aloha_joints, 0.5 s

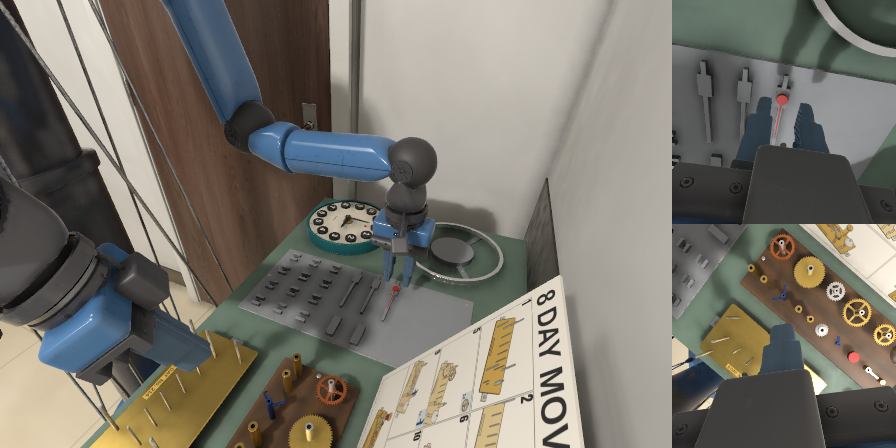R joints 21 -20 140 25 -105 -53, 345 -219 189, 34 31 -89, 67 -74 0, 0. L joints -14 15 81 0 -96 96, 514 105 48, 0 0 -100, 99 -15 0, 24. Torso joints 792. Base. Camera 544 -371 477, -25 79 -56, 96 29 -2
[-0.249, 0.255, 1.422, 0.001, -1.674, 1.672, 0.26, 0.360, -0.355, 2.443, 0.433, -1.833, -0.928, 0.00, 0.792, 0.000, 0.000, 0.000]

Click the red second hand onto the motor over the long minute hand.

[-0.246, 0.253, 1.345, 0.001, -1.598, 1.672, 0.26, 0.360, -0.354, 2.442, 0.433, -1.833, -0.927, 0.00, 0.792, 0.000, 0.000, 0.000]
